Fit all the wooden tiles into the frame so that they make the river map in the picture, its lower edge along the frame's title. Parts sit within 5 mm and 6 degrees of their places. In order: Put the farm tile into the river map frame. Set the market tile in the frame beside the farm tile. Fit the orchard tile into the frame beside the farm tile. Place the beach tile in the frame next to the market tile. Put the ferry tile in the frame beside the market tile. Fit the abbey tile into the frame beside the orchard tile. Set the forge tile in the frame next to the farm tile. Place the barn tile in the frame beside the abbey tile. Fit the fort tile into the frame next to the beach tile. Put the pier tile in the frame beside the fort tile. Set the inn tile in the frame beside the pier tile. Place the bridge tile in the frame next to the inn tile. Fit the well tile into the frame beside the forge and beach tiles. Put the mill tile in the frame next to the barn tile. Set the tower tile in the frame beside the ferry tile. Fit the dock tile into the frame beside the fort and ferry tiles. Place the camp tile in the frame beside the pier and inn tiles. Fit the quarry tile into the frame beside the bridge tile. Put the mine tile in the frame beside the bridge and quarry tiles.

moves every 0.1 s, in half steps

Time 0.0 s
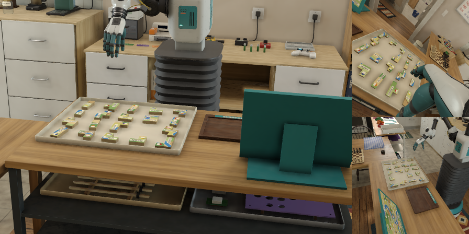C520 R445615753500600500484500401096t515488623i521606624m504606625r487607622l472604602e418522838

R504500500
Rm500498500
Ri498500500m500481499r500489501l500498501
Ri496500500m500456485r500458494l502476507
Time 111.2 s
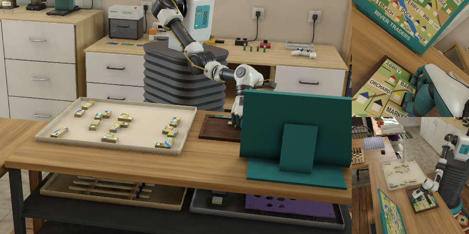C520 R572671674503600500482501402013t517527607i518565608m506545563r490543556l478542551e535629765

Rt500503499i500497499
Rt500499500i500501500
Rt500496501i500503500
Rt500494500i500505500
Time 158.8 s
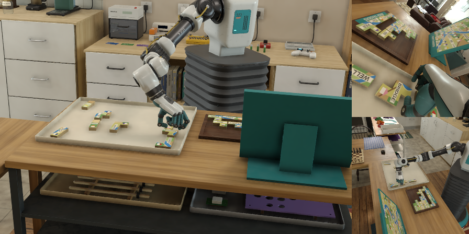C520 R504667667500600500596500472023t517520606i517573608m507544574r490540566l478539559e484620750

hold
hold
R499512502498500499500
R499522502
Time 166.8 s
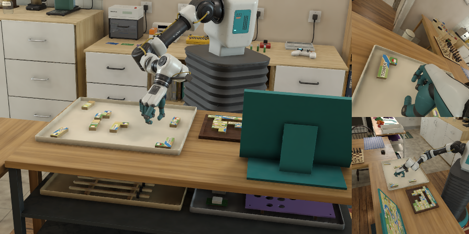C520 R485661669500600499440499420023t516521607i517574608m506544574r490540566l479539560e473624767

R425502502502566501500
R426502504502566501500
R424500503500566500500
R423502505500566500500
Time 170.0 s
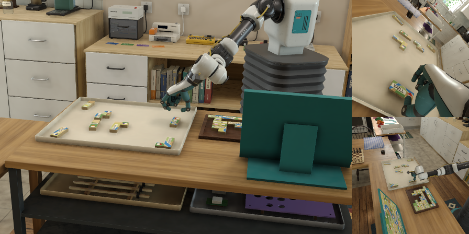C520 R506662701500600500402500519023t516521607i517574608m506544574r490540566l479539560e553624775

hold
hold
hold
hold
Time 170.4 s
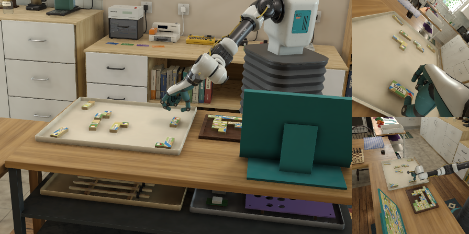C520 R506662701500600500402500519023t516521607i517574608m506544574r490540566l479539560e552624775

R500512500
R500524500
R500536500
R497538501
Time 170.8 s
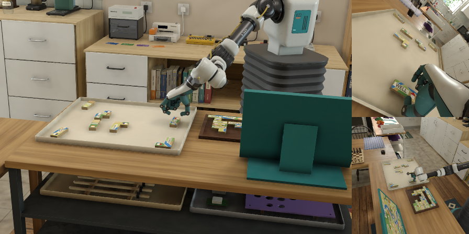C520 R506667701500600500402500519023t516521607i517574608m506544574r490540566l479539560e554625774

R499536502
R501530503
R502522501
R502514501
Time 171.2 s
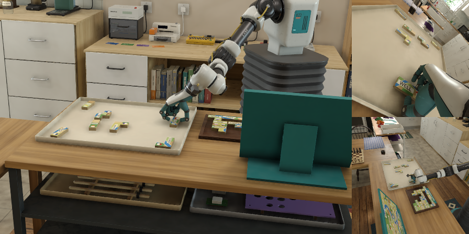C520 R506672701500600500402500519023t516521607i517574608m506544574r490540566l479539560e556627774

hold
hold
Rt501506500i500494500
Rt501512500i501488500
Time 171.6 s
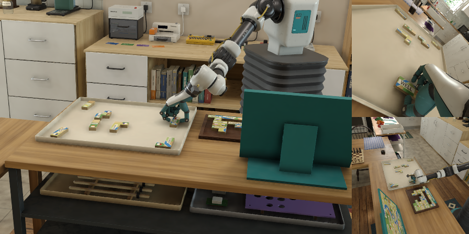C520 R506673701500600500402500519018t517523607i517570608m506544574r490540566l479539560e556627774

Ri501488500
Ri501495500
R501502503t500497498i501498498
Rt500501497i501494496m500500498r500500498l500501498
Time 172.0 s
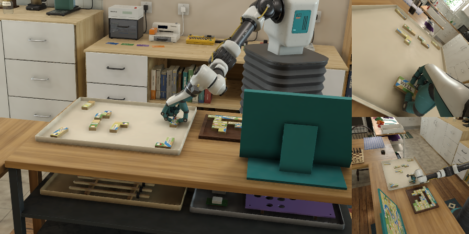C520 R506673701500600500402500519013t517527607i518565608m506544574r490540566l479539560e556627774

Rt500505496i501490495m500500497r500500497l501500497
Ri501492496m500500497r500500497l501500497
Rt501510497i502489496m500500497r500500497l501500497
Rm500500497r500500497
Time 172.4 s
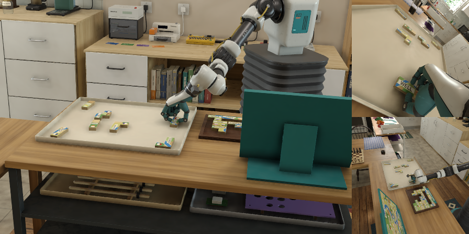C520 R506673701500600500402500519012t517527607i518565608m506544570r490540562l479539556e556627774

Rm500500497r500500497l500500498
Rt501509496m500500497r500500497l500500498
hold
Rm500500497r500501497l500501498
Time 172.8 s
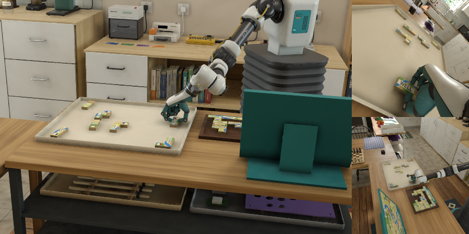C520 R506673701500600500402500519012t517527607i518565608m506544567r490540559l479539553e556627774

R502496501
R502486501m500500497l500501498
R504470500499498502500
R515456501499492502500m500501498r499501499l500501499
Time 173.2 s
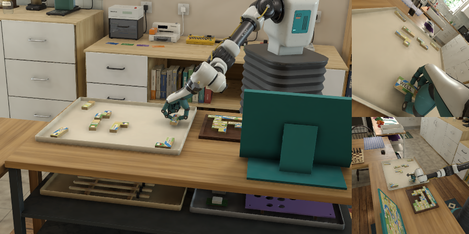C520 R506669701500600500402500518012t518527607i518565608m506544563r491540557l479541551e555626774

R538454501500478500500
R567460501500460500500
R589476501500448500500r500502499
R602490503501440498500
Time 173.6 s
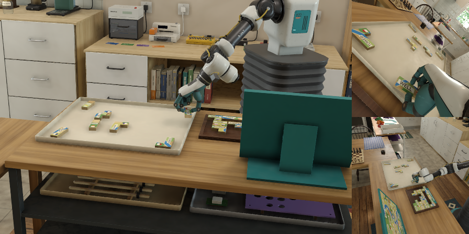C520 R520662701499600500401499490013t518527607i518565608m506545562r490542556l478541551e548627783

R607500501501438498500
R608502500501436498500
R608502500501436498500
R607500501501436498500
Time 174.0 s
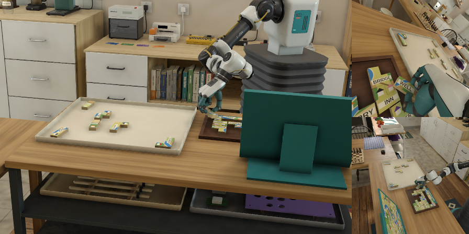C520 R542662701499600500415499448013t518527607i518565609m506545562r490543556l478541551e546630791

R608502500501438498500
R608502500499438497500
R608508500499436497500
R606512501498436499500
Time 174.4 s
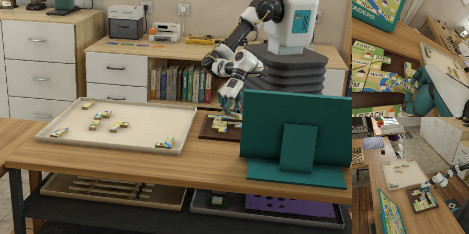C520 R563662701500600500445500416013t518527607i518565609m506545562r490543556l478541551e550636795

R604518500500440500500
R599518500500444500500
R579518500498454499500
R546514502498472499500
